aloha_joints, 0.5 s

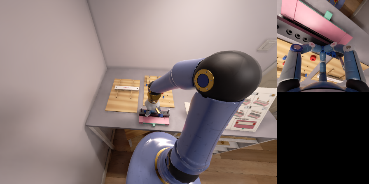R joints 2 13 22 135 -9 32 -63, 355 100 61, 0 0 -100, -1 100 0, 7, tips 0 -11 132, 10 6 132, -10 6 132. Torso joints 596. Base. Head 5 52. Camera 15 157 704, 62 5 -78, 8 -100 0
[0.037, 0.232, 0.391, 2.364, -0.161, 0.563, -1.098, 0.05, 0.000, -0.011, 0.132, 0.010, 0.006, 0.132, -0.010, 0.006, 0.132, 0.596, 0.000, 0.000, 0.000, 0.079, 0.902]

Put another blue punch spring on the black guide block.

[0.039, 0.239, 0.389, 2.357, -0.164, 0.565, -1.101, 0.00, 0.000, -0.007, 0.129, 0.005, 0.003, 0.128, -0.006, 0.003, 0.129, 0.596, 0.000, 0.000, 0.000, 0.079, 0.900]
